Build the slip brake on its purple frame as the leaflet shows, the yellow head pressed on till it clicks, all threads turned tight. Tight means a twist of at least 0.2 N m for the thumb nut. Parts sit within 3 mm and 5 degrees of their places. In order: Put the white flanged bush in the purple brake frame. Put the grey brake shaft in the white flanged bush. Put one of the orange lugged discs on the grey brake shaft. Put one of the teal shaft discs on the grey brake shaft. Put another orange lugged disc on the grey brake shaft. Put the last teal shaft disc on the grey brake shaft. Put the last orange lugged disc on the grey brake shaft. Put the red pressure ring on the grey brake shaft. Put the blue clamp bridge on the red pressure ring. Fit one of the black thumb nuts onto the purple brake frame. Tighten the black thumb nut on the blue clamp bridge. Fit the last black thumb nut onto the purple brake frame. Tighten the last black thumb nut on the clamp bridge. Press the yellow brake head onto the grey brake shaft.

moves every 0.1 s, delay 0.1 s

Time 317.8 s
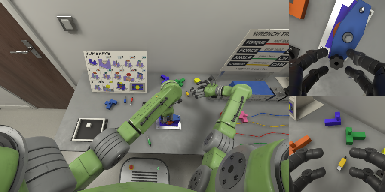C557 R582659369447562557574500568040t519472630i518527630m482528630r482473631e569619271 L526663321500600499537499407032t518524647i518476647m482476647r482524646e471605268 E502557

L491499496
L489499495
L489500495
Le497527498
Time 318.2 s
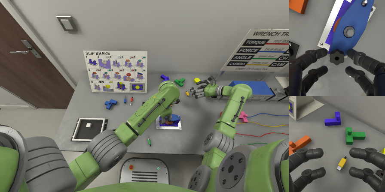C557 R582659369447562557574500568040t519472630i518527630m482528630r482473631e569619271 L523664320500600499538499408033t518524647i518475647m482475647r482524646e468605266 E502557

Le500525501
L499499499
hold
hold
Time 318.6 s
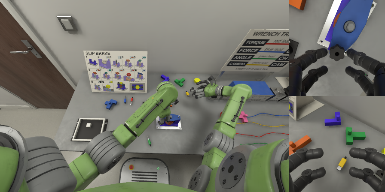C557 R582659369447562557574500568040t519472630i518527630m482528630r482473631e569619271 L522664320500600499538499408033t518524647i518475647m482475647r482524646e467605265 E502557

Lt500497500i500503500m500503500r500498500
Lt500494500i500505500m500505500r500495500
Li500505500m500505500
Lt500494500i500505500m500505500r500495500
Lt500499500i500501500m500505500r500495500
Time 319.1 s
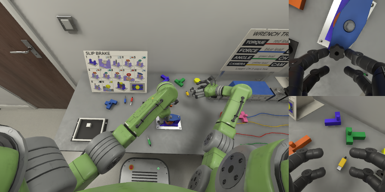C557 R582659369447562557574500568040t519472630i518527630m482528630r482473631e569619271 L521664320500600499538499408025t518520647i518479647m482479647r482521646e467605265 E502557

Lm500505500r500495500
Lt500500499m500505500r500495500
Lm500505500r500495500
Lm500505500r500495500
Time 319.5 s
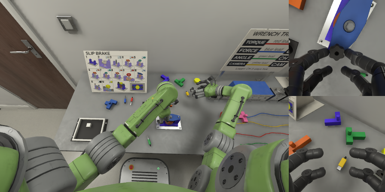C557 R582659369447562557574500568040t519472630i518527630m482528630r482473631e569619271 L521664320500600499538499407025t518520647i518479647m482485647r482515646e467605265 E502557

Lm500505500r500495500
Lm500505500r500495500
Lm500505500r500495500
Lm500505500r500495500
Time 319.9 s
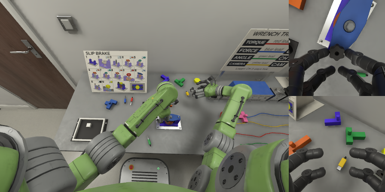C557 R582659369447562557574500568040t519472630i518527630m482528630r482473631e569619271 L521664320500600499538499408026t518520647i518479647m482491647r482509647e467605265 E502557

Lt500493498i500511497m500508496r500492496
Lt500484493i500524490m500520488r500480488
Lt500482492i500526488m500522486r500478486
L500499499500501499500t500482493i500526488m500523487r500478487
L500499500500507499500
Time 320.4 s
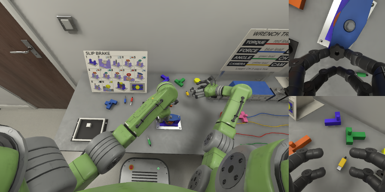C557 R582659369447562557574500568040t519472630i518527630m482528630r482473631e569619271 L521664320500600499538499408021t518518646i518481646m482495645r482505645e467605265 E502557

L499499502500513500500t500481492i500528488m500524486r500476486
L499499502501516500500t500478490i500532484m500528482r500473483
L499499502501517500500t500475488i500535481m500531479r500469479
L499499502500517500500t500473486i500539478m500534475r500466476
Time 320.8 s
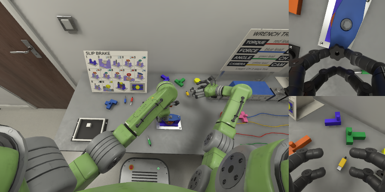C557 R582659369447562557574500568040t519472630i518527630m482528630r482473631e569619271 L521664320500600500523500403021t519518646i518481646m482495645r482505645e468606265 E502557

L499499502500517499500t499471485i500541476m500536473r500464474
L499499502500517499500
L499499502500517500500
L499499502500517500500
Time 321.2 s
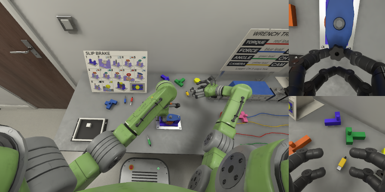C557 R582659369447562557574500568040t519472630i518527630m482528630r482473631e569619271 L521664322500600499498499400020t519518646i518482646m482495645r482505645e468607266 E502557

L499499502500517500500
L500499502500517500500
L500499502501518500500
L500499502501518499500
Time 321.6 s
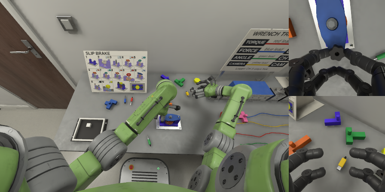C557 R582659369447562557574500568040t519472630i518527630m482528630r482473631e569619271 L521664323500600499474499404020t519518646i518482646m482495645r482505645e468608267 E502557

L500499502500517499500
L500499502500517500500
L500499501500516500500
L500499500500511500500
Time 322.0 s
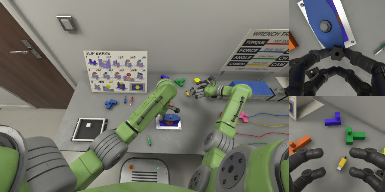C557 R582659369447562557574500568040t519472630i518527630m482528630r482473631e569619271 L522664324500600500451500413020t520518646i518482646m482495645r482505645e469609268 E502557

hold
L499499499
hold
hold
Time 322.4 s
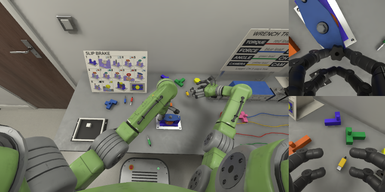C557 R582659369447562557574500568040t519472630i518527630m482528630r482473631e569619271 L522664324500600499443500418020t520518646i518482646m482495645r482505645e469609268 E502557

Li501540476r500464473
Li501540476
Li502540476
Li502540476
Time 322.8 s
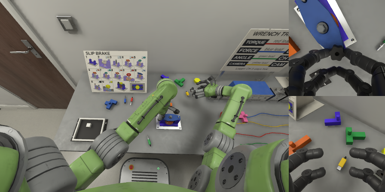C557 R582659369447562557574500568040t519472630i518527630m482528630r482473631e569619271 L522664324500600499443500418020t519518646i518482646m482495645r482505645e469609268 E502557

Li502540476
Li502540476
Lt499471484i502540476
Lt499479490i502530485m500527483r500473483
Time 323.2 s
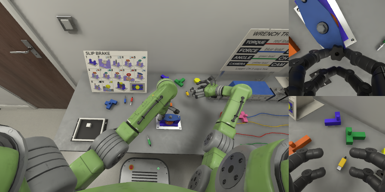C557 R582659369447562557574500568040t519472630i518527630m482528630r482473631e569619271 L522664324500600499443500418020t519518646i518482646m482495645r482505645e469609268 E502557

Lt500494498i500510497m500509496r500491496
Lt500501500i500499500m500499500r500501500
Lt500501500i500499500m500499500r500501500
Lt500501500i500499500m500499500r500501500
Lt500502500i500499500m500499500r500501500
Lt499506500i500495500m500492500r500508500
Lt499508500i500492500m500485500r500516500
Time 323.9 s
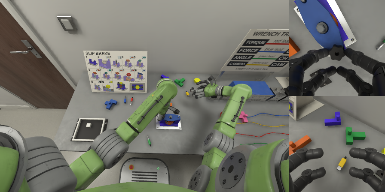C557 R582659369447562557574500568040t519472630i518527630m482528630r482473631e569619271 L522664324500600499443500418026t520521646i518479647m482492646r482507646e469609268 E502557

Lt499505500i500495500m500485501r500515501
Lt499500500i500499500
Lt500497500i500503500
Lt500497500m500498500r500502500
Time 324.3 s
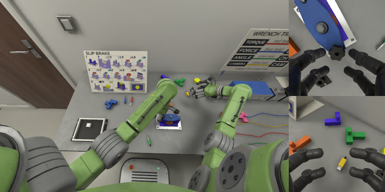C557 R582659369447562557574500568040t519472630i518527630m482528630r482473631e569619271 L522664324500600499443500418038t518527646i518473647m482478647r482522646e469609268 E502557

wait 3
Rt500500501i500501501m500500501r500499501
Rt500494507i500507507m500506507r500493507
Rt500481514i500522515m500521515r500478515
Rt500465515i500531515m500531515r500469515
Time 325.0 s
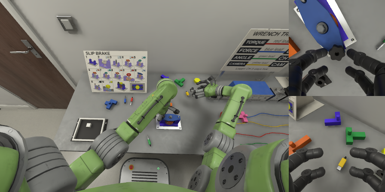C557 R582659369447562557574500568044t519470633i518530632m482530633r482470633e569619271 L522664324500600499443500418033t519524646i518476647m482476647r482524647e469609268 E502557

Rt499464508i500533509m500533509r500467508
Rt499478502
Rt500489499i500513499m500513499r500487499
Ri500506499m500506499
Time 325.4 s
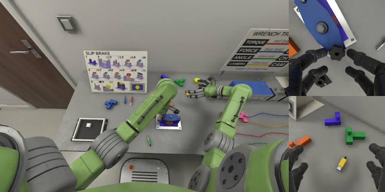C557 R582659369447562557574500568122t518430648i518568648m482568648r482432647e569619271 L522664324500600499443500418033t519524646i518476647m482476647r482524647e469609268 E502557

hold
Rr500499500 L499497499
L499490499e501499501
R499499499500499499500t500504500i500496500m500497500r500504500 L500483502500499499500e503497504
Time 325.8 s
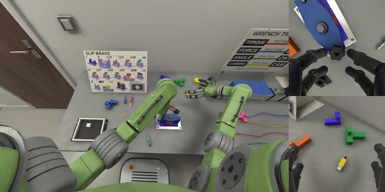C557 R582659369447562557574500568126t519426647i518574647m482574647r482426646e569619271 L522663324500600499443500418033t519524646i518476647m482476647r482524647e469609268 E502557

R497499499498499498500t500510500i500491500m500491500r500510500 L503480513499496498500e507493513
R495498499496498497500t500511500i500488500m500488500r500512500 L503480527497492496500e510489523
R493499498494497495500t500510500i500489500m500489500r500511500 L497480541496488493500
R492499498493496492500t500507500i500489500m500489500r500511500 L488480549496485491500
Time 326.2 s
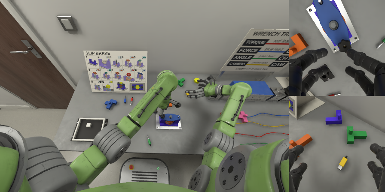C557 R581659369448565555572501569113t519435647i518565647m482565647r482436647e569619272 L523656330503600497448500415032t519524646i518476647m482476647r482524647e472606274 E502557

R489499497491495490500t500505500i500489500m500489500r500511500 L475482550496484490500
R486498496489495488500t500505500i500489500m500489500r500511500 L464483547497483490500
R485498495488494487500t500506500i500489500m500489500r500511500 L455485541498483490500
R485498495488493486500t500507500i500489500m500489500r500511500 L450487534498483489500
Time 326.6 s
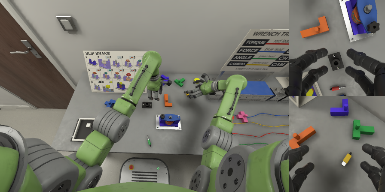C557 R577660367455579542568500573091t519444647i518551647m482551647r482449647e566616274 L514648351518598493469499405032t519524646i518476647m482476647r482524647e469600287 E502557

R485498495488493485500t500508500i500489500m500489500r500512500 L445488528499483489500
R485499495488493485500t500509500i500488500m500488500r500512500 L443488524500483489500
R485499495489493485500t500509500i500488500m500488500r500512500 L441489519500483489500e470502503
R485499496489494485500t500509500i500489500m500489500r500505500 L440490515500483490500
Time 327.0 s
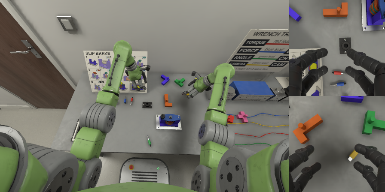C557 R572660365470593523560500580068t519454647i518538647m482538647r482463647e562612279 L493643365535593498494500400032t519524646i518476647m482476647r482524647e457598291 E502557

R485500496490494486500t500510500i500495500m500494500r500506500 L439490509501483489500
R486499496492494487500t500512500i500497500m500496500 L439490501502482489500e472505485
R489499496493495489500t500502499i500495499m500495499r500505499 L441490488503480488500
R492499496494496491500t500505499i500490498m500490498r500510498 L445488477504479487500
